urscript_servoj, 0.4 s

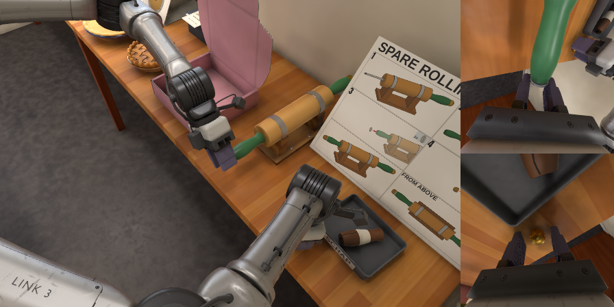R joints 71 46 -87 76 80 -76 -129, 596 -343 21, 1 0 -100, -34 -94 0, 46. L joints 76 9 -95 89 -108 48 -81, 507 -150 86, 15 -56 -82, 21 -79 58, 26. Torso joints 325. Base. Camera 360 -553 683, 22 56 -80, 92 -40 -2
servoj([1.2474, 0.7994, -1.5230, 1.3295, 1.3904, -1.3344, -2.2488]) # right
rq_move(130) # right
servoj([1.3341, 0.1522, -1.6518, 1.5510, -1.8904, 0.8431, -1.4216]) # left
rq_move(185) # left
set_torso([0.325])
set_base([0.000, 0.000, 0.0000])

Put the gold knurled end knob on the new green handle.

servoj([1.2489, 0.7926, -1.5388, 1.3154, 1.3932, -1.3194, -2.2487]) # right
servoj([1.3347, 0.1523, -1.6485, 1.5372, -1.8822, 0.8420, -1.4302]) # left
rq_move(192) # left
